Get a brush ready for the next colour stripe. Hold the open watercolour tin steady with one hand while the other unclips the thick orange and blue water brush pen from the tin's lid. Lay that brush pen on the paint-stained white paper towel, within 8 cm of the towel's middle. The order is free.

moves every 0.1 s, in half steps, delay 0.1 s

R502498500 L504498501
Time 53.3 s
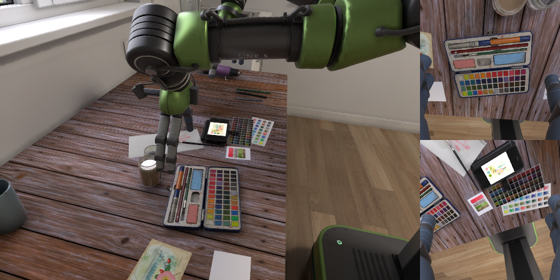C535 R513558422499600500552501586126t500425646i512574647m488574647e608522431 L487580359500600500524500597126t500575645i512426647m488426647e567506330

L504496501
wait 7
R504500499t500501500i500499500m500499500 L504498501t500499500i500501500m500501500
R505508487502496507500t500509500i500491500m500491500 L503500505500498502500t500491500i500509500m500509500
R507518471503492511500t500512500i500488500m500488500 L504502509497498503500t500488500i500512500m500512500
R508532450507486520500t500511500i500489500m500489500 L503504515497496505500t500489500i500511500m500511500
R510544433510482527500t500510499i500490499m500490499 L504504519496496507500t500489500i500511500m500511500
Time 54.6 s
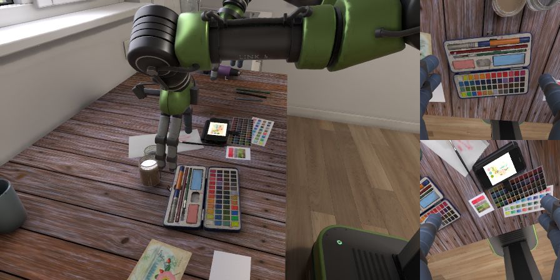C535 R514560418495600501549501587109t500436646i512562647m488562647e610524429 L486581360498600499523501597110t500564646i512437647m488437647e568507331

R512556418510476533500t500511500i500489500m500489500 L503506523494494509500t500489500i500511500m500511500
R514562407512474536500t500502500i500501500m500501500 L502506525493492511500t500489500i500511500m500511500
R513566402513472538500t500505500i500496500m500496500 L501510529493492513500t500489500i500511500m500511500
R514568399515472541500 L498510533492490515500t500489498i500511497m500511497
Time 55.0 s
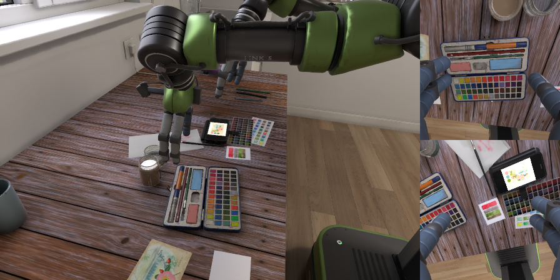C535 R514569405477597506537503593096t500443646i512557647m488557647e619531424 L486582363494600496520505598085t500551646i512450647m488450647e571510333

R514570399514470543500i500497500m500497500 L500512535490490514500t500489494i500511493m500511493
R514570399514470543500t500500499i500501500m500501500 L497512536490490514500t500488488i500512487m500512487
R514570399514470543500t500506500i500496500m500496500 L499510537490490514500t500488485i500512486m500512486
R514572399515470541500t500502500i500497500m500497500 L500512535493490513500t500489489i500511490m500511490
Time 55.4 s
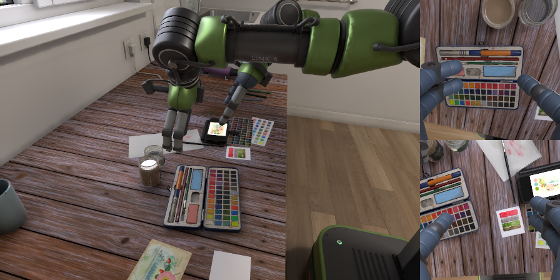C535 R515580390455589509521501598090t500447645i512554647m488554647e629536419 L485584369487599491514511598053t500536635i512466635m488466635e574513336

R514572399515470541500t500505500 L499510531493492513500t500497498i500499500m500499500
R513570402513470540500t500499500 L500508527493492511500t500498499i500501499m500501499
R514564409511474538500 L499508522493494511500t500496499i500504499m500504499
R513558421510476533500 L501506521496494509500t500499498i500501498m500501498
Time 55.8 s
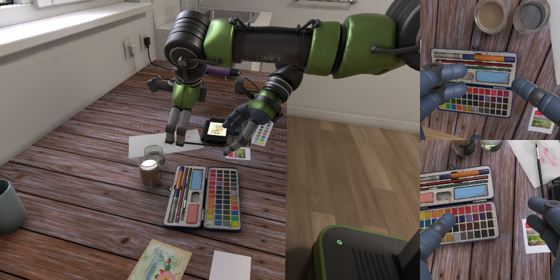C535 R516590374437577507506496600085t500450645i512551647m488551647e634537415 L485586373481597487509515598044t500531631i512470632m488470632e576515339

R512546435510480527500 L502506517496496507500t500492496i500507497m500507497
R508534450507484522500 L501504515t500497499i500502499m500502499
R505520470 L502502511497498503500t500495498i500504499m500504499
R504510484 Lt500501501i500500501m500500501
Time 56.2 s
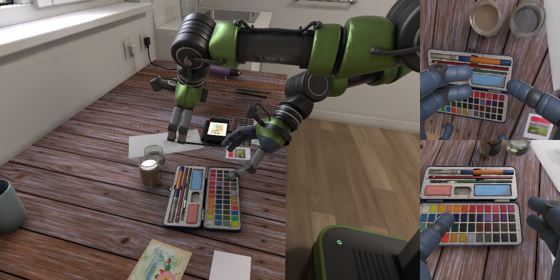C535 R516596366427569505498491600085t500449645i512551647m488551647e635538413 L485587375479597485507517598035t500526628i512474630m488474630e577516340

hold
hold
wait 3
R504496501 L504496499
L506494499
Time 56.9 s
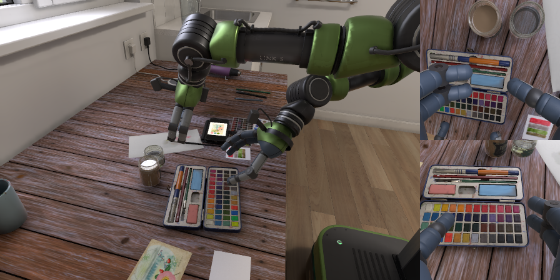C535 R516597365426567504497491600085t500449645i512551647m488551647e635537412 L485587375478596484506518598036t500527629i512474631m488474631e577516341

hold
hold
hold
L502498500
hold
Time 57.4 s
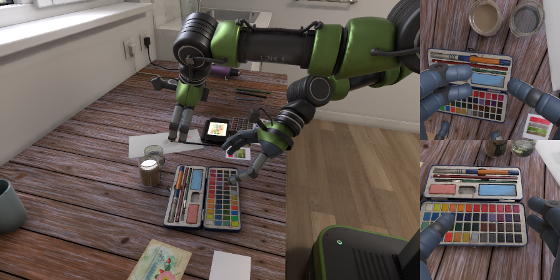C535 R517597365426567504497491600085t500449645i512551647m488551647e635538413 L485587375478596484506518598036t500527629i512474631m488474631e578516341

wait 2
R502496500 L502496500
Re500514500 Le498510500
Re501524502 Le498522500
Re503536503 L504496501e500534498
Re505542503 Le500540498
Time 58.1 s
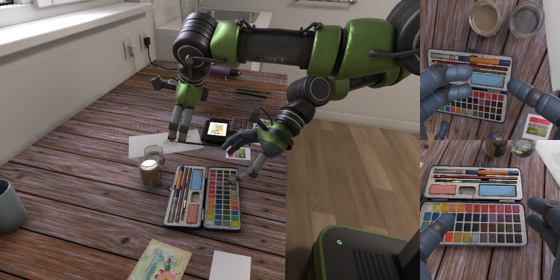C535 R517597365426567504497491600085t500449645i512551647m488551647e636540413 L485586375478596484506518598036t500527629i512474631m488474631e578519341

Re503546503 Le500544500
R502496500e503552503 Le498550500
Re503556503 Le498552500
Re501558502 Le496554501
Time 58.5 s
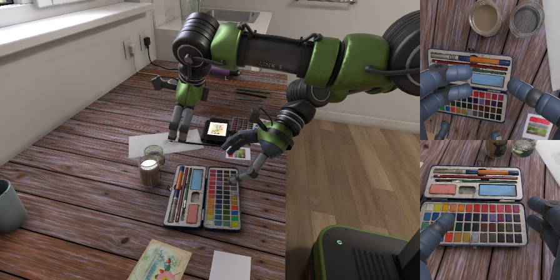C535 R517597365426567504497491600085t500449645i512551647m488551647e637546413 L485586375478596484506518598036t500527629i512474631m488474631e579525341

Re502560500 Le494552501
Re500560500 Le494552501
Re498558500 Le491552502
Re496556499 L502498500e491548502
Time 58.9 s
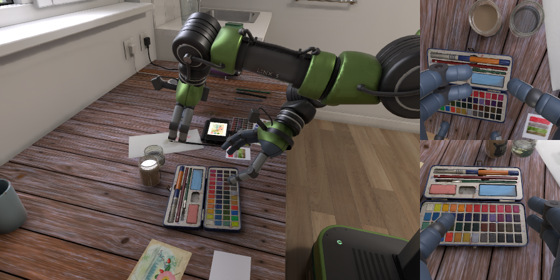C535 R517597365426567504497491600085t500449645i512551647m488551647e637555413 L485586375478596484506518598036t500527629i512474631m488474631e579534341

R502498500e496552499 Le491544502
Re494546499 Le491538502
Re494540499 Le491532502
R502500500e494532499 L502498500e491526502
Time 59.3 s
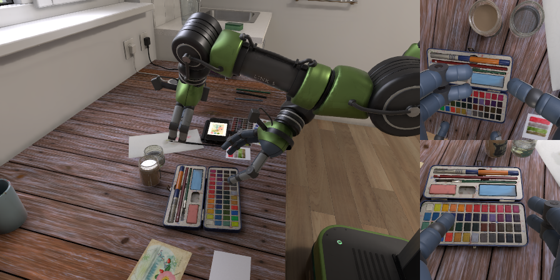C535 R517597365426567504497491600085t500449645i512551647m488551647e637565413 L485586375478596484506518598036t500527629i512474631m488474631e578543341

Re496524499 L502500500e494518501
Le494510501
hold
hold
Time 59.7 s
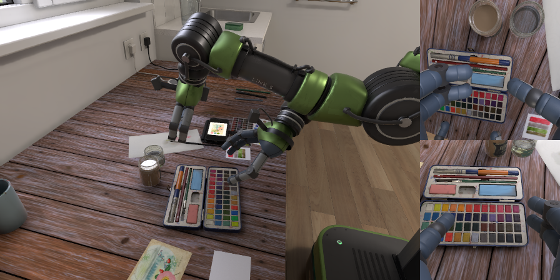C535 R517597365426567504497491600085t500449645i512551647m488551647e637568413 L485586375478596484506518598036t500527629i512474631m488474631e577545341

hold
hold
R505514505 L504510501
R506530510 L504522501
R506550510500498500500 L506540501
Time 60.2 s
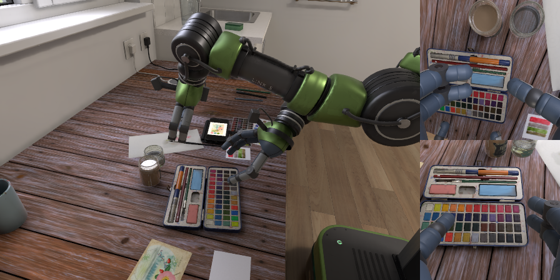C535 R517598365426567504497491600085t500449645i512551647m488551647e637568413 L485587375478596484506518598036t500527629i512474631m488474631e578546341

R506560510 L503552503500498500500
R503560505 L503564503
R503554503500498500500 L503572503
R501544502 L503572503
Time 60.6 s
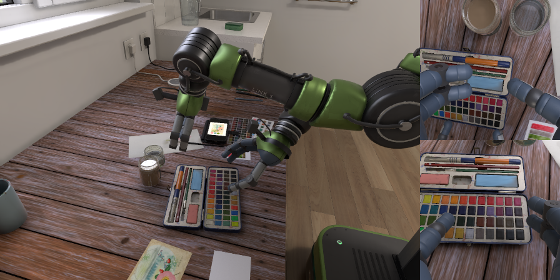C535 R517605366426567503496491600085t500449645i512551647m488551647e638569414 L485594376478596484505518598036t500527629i512474631m488474631e578546341

R502538500 L504564501
R502534500 L504552501
R502532500 L504538501
L504524501502498500500
